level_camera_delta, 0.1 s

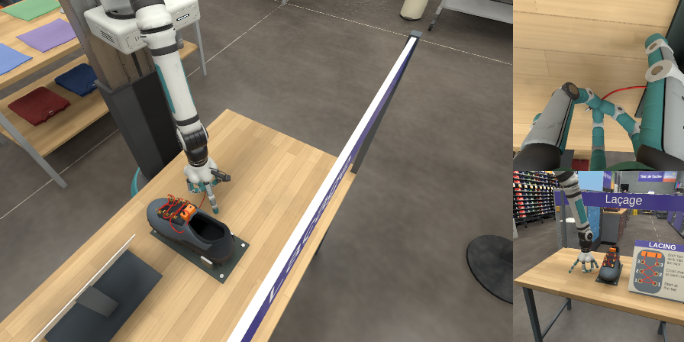R -176 821 553, 0 100 0, -99 0 -15, 1, tips 0 -7 134, 98 -32 140, 6 5 134, -7 8 135, -98 -32 140. Base. Camera 849, 0 80 61, 100 0 0

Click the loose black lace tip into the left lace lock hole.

R500499500500500499499t500505497i500500500m496497497r505494495l501500500 B500500500
